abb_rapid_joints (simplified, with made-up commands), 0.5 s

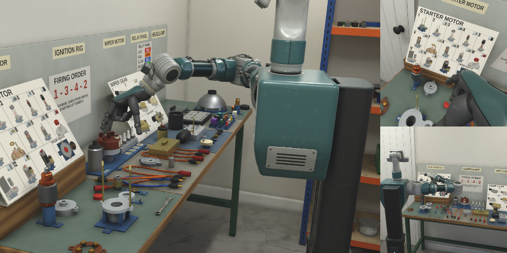R joints 81 78 -76 126 67 -60 71, 498 -206 268, 7 37 -93, 99 -17 0, 71, tips 15 -12 123, 15 105 124, 6 43 76, -10 40 69, -22 39 61. Torso joints 783. Base. Camera 127 1027 656, 13 -95 -28, -99 -14 4
MoveAbsJ [81.1,77.8,-76.2,126.3,67.0,-59.9,71.1], v10, fine, tool0;
g_MoveTo 71.5;
Set_thumb [15.2,-12.3,123.0];
Set_index [15.5,104.9,124.0];
Set_middle [5.9,43.4,75.6];
Set_ring [-9.7,39.7,69.4];
Set_little [-21.5,39.0,61.2];
Set_torso [783.0];
Set_base [0.0,0.0,0.0];

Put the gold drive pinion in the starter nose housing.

MoveAbsJ [72.4,83.4,-80.0,118.8,68.4,-43.2,61.3], v200, fine, tool0;
g_MoveTo 38.6;
Set_thumb [15.4,10.9,124.3];
Set_index [15.5,80.7,125.2];
Set_middle [5.8,43.0,75.1];
Set_ring [-9.8,39.8,66.2];
Set_little [-21.5,39.1,59.5];
